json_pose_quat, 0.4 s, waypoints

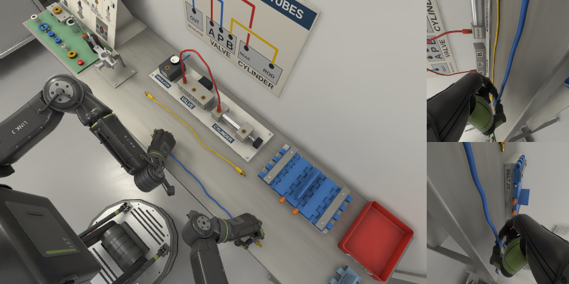R 443 -406 26, -4 -76 -65, 100 -3 -3, 3, tips 18 33 106, 18 58 107, 7 44 66, -10 42 59, -21 41 53. L 456 60 26, 0 76 -66, -100 2 3, 3, tips 18 -33 106, 19 -58 108, 6 -44 66, -10 -42 59, -21 -40 53. Base. Camera 363 -298 789, 28 25 -93, 69 -73 1
{"right": {"position": [0.443, -0.406, 0.026], "rotation": [0.284, 0.647, 0.636, -0.310], "gripper": 0.003, "thumb": [0.018, 0.033, 0.106], "index": [0.018, 0.058, 0.107], "middle": [0.007, 0.044, 0.066], "ring": [-0.010, 0.042, 0.059], "little": [-0.021, 0.041, 0.053]}, "left": {"position": [0.456, 0.060, 0.026], "rotation": [0.288, -0.632, 0.654, 0.299], "gripper": 0.003, "thumb": [0.018, -0.033, 0.106], "index": [0.019, -0.058, 0.108], "middle": [0.006, -0.044, 0.066], "ring": [-0.010, -0.042, 0.059], "little": [-0.021, -0.040, 0.053]}, "base": [0.000, 0.000, 0.000]}

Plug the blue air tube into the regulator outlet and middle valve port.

{"right": {"position": [0.442, -0.406, 0.027], "rotation": [0.285, 0.647, 0.636, -0.310], "gripper": 0.000, "thumb": [0.018, 0.035, 0.106], "index": [0.018, 0.056, 0.106], "little": [-0.022, 0.042, 0.052]}, "left": {"position": [0.456, 0.061, 0.027], "rotation": [0.289, -0.632, 0.654, 0.299], "gripper": 0.000, "thumb": [0.018, -0.035, 0.105], "index": [0.019, -0.055, 0.107], "middle": [0.007, -0.044, 0.066], "ring": [-0.010, -0.042, 0.058]}}
